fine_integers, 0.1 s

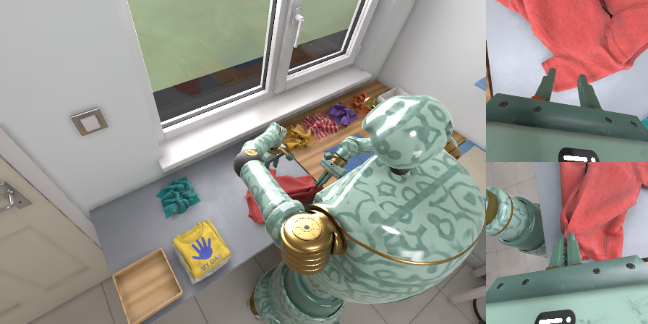R 282 -184 82, -7 64 -76, 100 0 -10, 4. L 465 -50 94, -7 -1 -100, -5 100 0, 39. Base. Camera -31 490 1049, 49 -37 -79, -55 -83 5
28226,-18403,8223,-18157,-17561,-5620,376,46493,-4990,9438,773,-30692,89,3896,0,0,0

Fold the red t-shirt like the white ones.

28220,-18428,8221,-18160,-17572,-5618,625,47089,-3518,8793,-1645,-30824,-34,3896,19,-4,-1
